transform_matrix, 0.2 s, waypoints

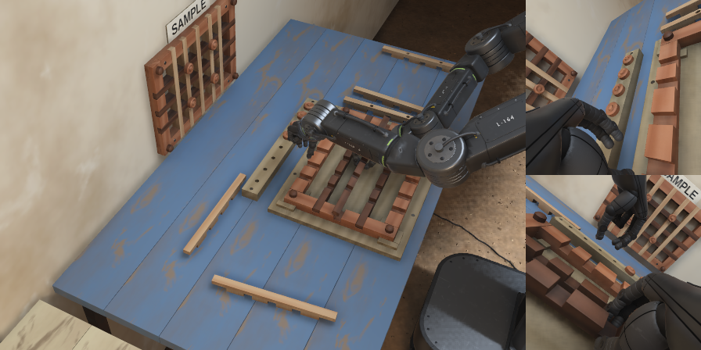R 489 164 42, 24 10 -97, 97 -2 24, 13, tips 13 25 105, 20 51 106, 6 51 105, -9 36 47, -19 35 43. L 622 230 87, 0 0 -100, -71 71 0, 30, tips 13 -18 105, 20 -61 106, 5 -61 105, -9 -33 56, -18 -33 50. Base. Camera 236 1277 1102, 31 -64 -71, -89 -45 1
right matrix: -0.008 0.971 0.240 0.489 0.995 -0.017 0.099 0.164 0.101 0.239 -0.966 0.042; gripper: 0.013; thumb: 0.013 0.025 0.105; index: 0.020 0.051 0.106; middle: 0.006 0.051 0.105; ring: -0.009 0.036 0.047; little: -0.019 0.035 0.043
left matrix: -0.707 -0.707 -0.002 0.622 -0.707 0.707 0.000 0.230 0.002 0.002 -1.000 0.087; gripper: 0.030; thumb: 0.013 -0.018 0.105; index: 0.020 -0.061 0.106; middle: 0.005 -0.061 0.105; ring: -0.009 -0.033 0.056; little: -0.018 -0.033 0.050
base: 0.000 0.000 0.000

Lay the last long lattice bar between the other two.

right matrix: 0.002 0.971 0.237 0.483 0.996 -0.023 0.088 0.164 0.091 0.236 -0.968 0.039; gripper: 0.000; thumb: 0.014 0.038 0.100; index: 0.019 0.044 0.104; middle: 0.005 0.046 0.103; little: -0.018 0.035 0.043
left matrix: -0.708 -0.707 -0.002 0.622 -0.707 0.708 0.000 0.229 0.002 0.001 -1.000 0.087; gripper: 0.031; thumb: 0.013 -0.017 0.104
